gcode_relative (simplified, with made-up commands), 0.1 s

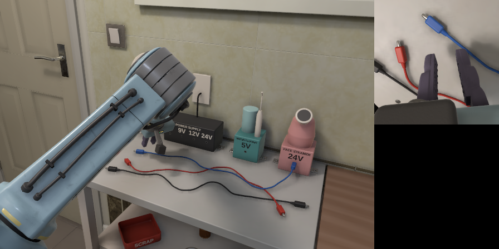R 694 133 62, 20 41 -89, 90 -43 0, 22. Base. Camera -16 -367 522, 81 41 -42, 45 -89 2

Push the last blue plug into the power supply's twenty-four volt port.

G91 G1 X0.8 Y1.6 Z-1.0 A0.0 B0.0 C2.6 S22.0
